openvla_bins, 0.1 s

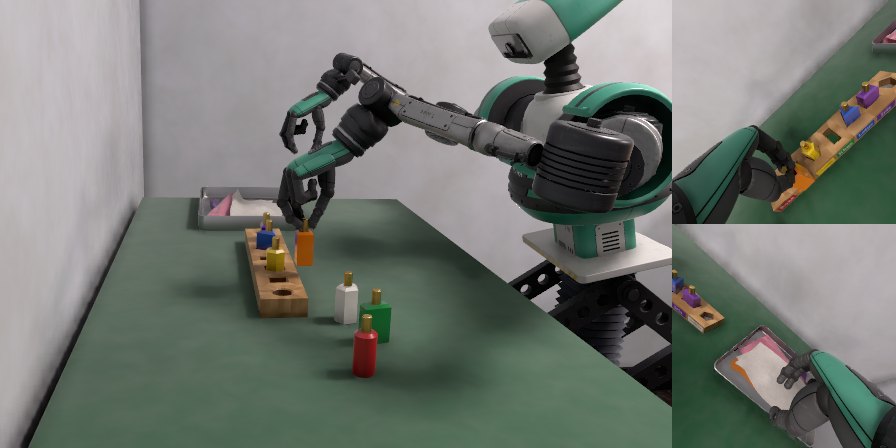R -76 -181 1535, -4 97 24, -96 3 -29, 32, tips 15 23 124, 23 70 125, 7 70 125, -10 40 66, -21 39 60. L -48 -6 1035, -8 97 24, 100 7 4, 3, tips 15 -37 124, 24 -53 125, 7 -58 125, -10 -42 56, -22 -42 51. Base. Camera 370, 5 -97 -24

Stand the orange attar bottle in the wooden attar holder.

128 128 128 128 128 128 86 128 128 128 128 128 128 128 128 128 128 128 128 128 128 128 121 129 123 128 128 128 0 128 128 128 128 128 128 128 128 128 128 128 128 128 128 128 128 128 128
